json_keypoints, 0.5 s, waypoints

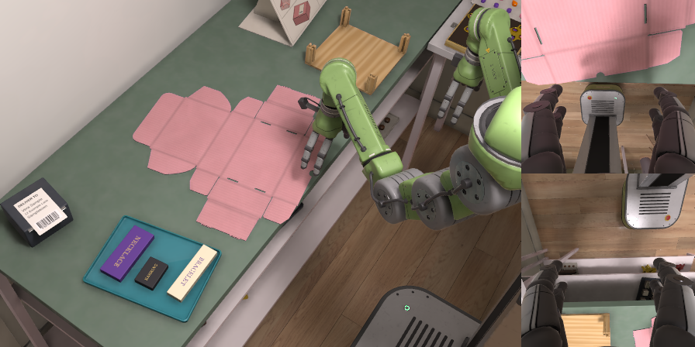R 273 -370 136, 0 0 -100, 0 100 0, 126, tips 18 -74 147, 18 74 147, -18 74 147, -18 -74 147. L 484 -47 99, 0 0 -100, 0 -100 0, 126, tips 18 74 147, 18 -74 147, -18 -74 147, -18 74 147. Base. Camera 58 916 1365, 33 -51 -80, -82 -57 3
{"right": {"points": [273.1, -370.8, 255.8, 272.9, -443.5, 135.5, 272.9, -297.4, 136.0], "thumb": [18.4, -73.8, 146.7], "index": [18.4, 73.6, 146.7], "middle": [-18.4, 73.6, 146.7], "ring": [-18.4, -73.6, 146.7]}, "left": {"points": [484.6, -47.6, 218.7, 484.3, -120.3, 98.5, 484.3, 25.8, 98.9], "thumb": [18.4, 74.0, 146.6], "index": [18.4, -74.1, 146.5], "middle": [-18.4, -74.1, 146.5], "ring": [-18.4, 74.1, 146.5]}, "base": [0.0, 0.0, 0.000]}

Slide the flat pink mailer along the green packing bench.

{"right": {"points": [320.8, -363.6, 259.8, 326.4, -434.5, 140.0, 316.6, -293.2, 139.7], "thumb": [18.4, -68.8, 146.7], "index": [18.4, 68.6, 146.7], "middle": [-18.4, 68.6, 146.7], "ring": [-18.4, -68.6, 146.7]}, "left": {"points": [520.3, -29.3, 245.4, 542.4, -98.7, 126.4, 503.3, 38.1, 124.5], "thumb": [18.4, 69.0, 146.6], "index": [18.4, -69.1, 146.5], "middle": [-18.4, -69.1, 146.5], "ring": [-18.4, 69.1, 146.5]}, "base": [0.0, -0.2, 0.000]}
